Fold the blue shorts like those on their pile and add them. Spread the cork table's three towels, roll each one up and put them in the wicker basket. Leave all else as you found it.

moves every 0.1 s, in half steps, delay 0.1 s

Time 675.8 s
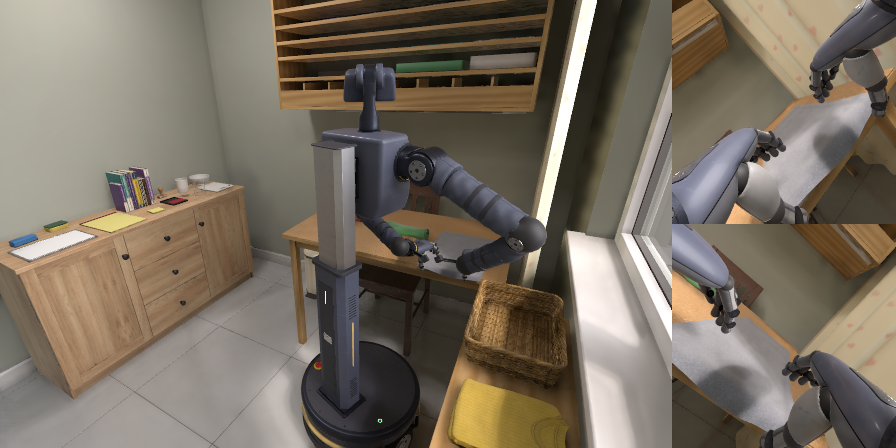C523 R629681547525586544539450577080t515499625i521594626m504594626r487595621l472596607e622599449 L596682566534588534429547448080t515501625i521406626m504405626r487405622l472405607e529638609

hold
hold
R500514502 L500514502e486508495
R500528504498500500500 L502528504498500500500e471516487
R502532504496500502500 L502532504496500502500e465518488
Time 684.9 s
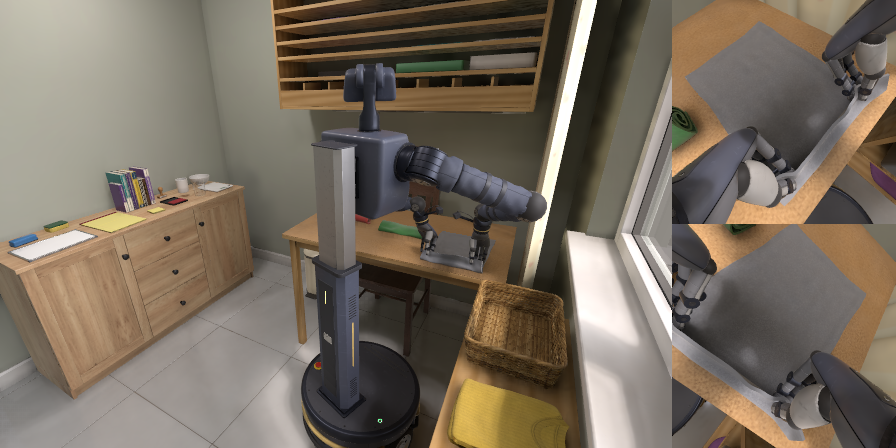C523 R639682562475586456539550577000t515536625i521550625m504548626r488547622l472590609e645596490 L601682584484583447429453448000t515464625i520451625m504452626r488453622l472451609e517632632

R507502512516500491500t500501498i500510502m499511500r499512502l500497501 L508502508516500491500t501499498i501490502m500489500r499486502l498487501
R509502512521500489500t500487499i500521500m499521500r499524501l500491501 L506502506519500487500t500513499i501478501m500479500r499477501l499475501
R508502510523500487500t500482499i500522499m500523501r500521500l500491500 L506502506523500487500t500517499i500474500m500477501r500477500
R508502508523500487500t500483500i500517499m500513499l501492500 L504500506525500487500t500516500i500481498m500487499r501485499l501488499
R508502506523500487500i500510499m500509499r501508499l500499499 L504500502523500487500t500508500m500491499r501492499l502493499
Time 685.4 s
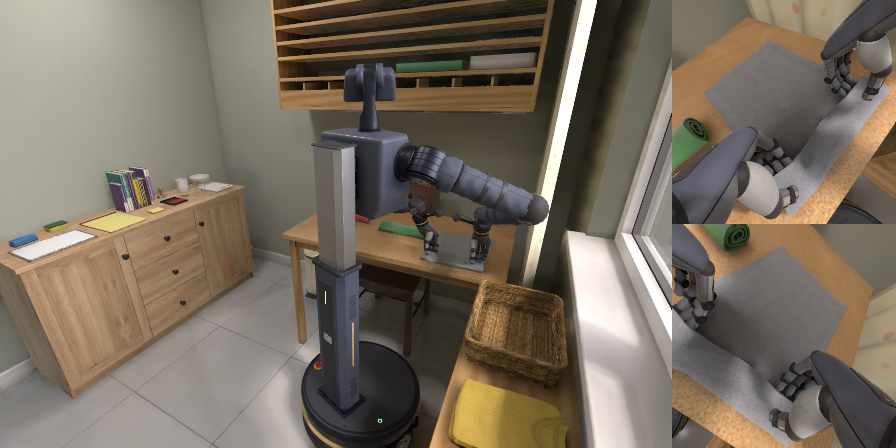C523 R642683565483594472543533584031t515523624i521569626m504569626r487570623l472580610e644596485 L603683587492592462425470441032t515477624i521430626m504430626r487429623l471427610e517632631

R508498502523500487500t500497500i500504500l501498499 L504500502521500487500
R506496502521500487500 L504496502521500487500e504502498
R504492500519500489500 L502492500519500489500
R502486500516500493500 L502486500516500491500i500501500
R498480496512500497500 L504480496510498494500
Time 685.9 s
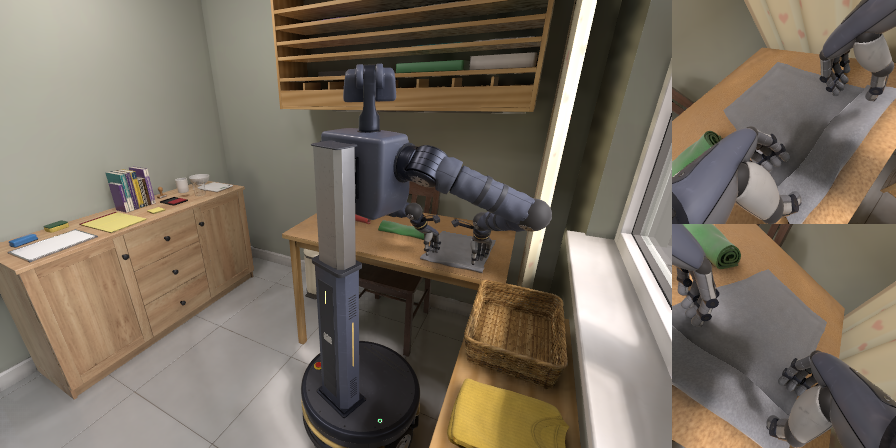C523 R644682567494599491545511589043t515518624i521575626m504575625r488575622l473577609e641597477 L604682588503598481423490437043t515482624i521424625m504424625r487424622l472422610e517633630

R488478493510500503500 L503478488504498494500
R481478485508498506500 L499480480502496496500
R481482483508498506500 L497482476500496496500
R485490489 L497488484
R494496496
